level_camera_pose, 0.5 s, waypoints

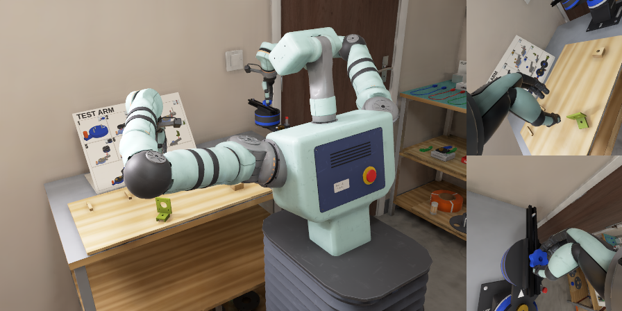R 110 458 1527, -5 98 -19, 19 20 96, 22, tips 9 21 104, 19 56 105, 3 56 104. L -231 460 1063, 0 100 0, 9 0 -100, 42, tips 13 -12 105, 20 -66 105, 5 -67 105. Base. Camera 692, -2 41 91, 100 5 0
R528614632495598481519520596022t500500500i500500500m500500500 L442615516500600500509500400042t500500500i500500500m500500500 B500500500

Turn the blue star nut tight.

R527615632481598495595519526010t507502500i499495499m501501501 L442615516500600500509500400043i500499500
